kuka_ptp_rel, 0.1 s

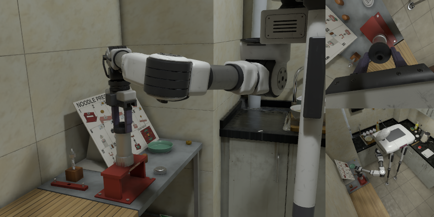R joints -71 96 84 117 82 93 68, 661 87 216, 0 0 -100, -91 42 0, 58. Torso joints 654. Base. Camera 126 920 501, 41 -88 -23, -91 -42 -4

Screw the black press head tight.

PTP_REL {A1 0.08, A2 -0.59, A3 -0.32, A4 -0.24, A5 0.03, A6 0.55, A7 11.44}
GRIP(50.3)
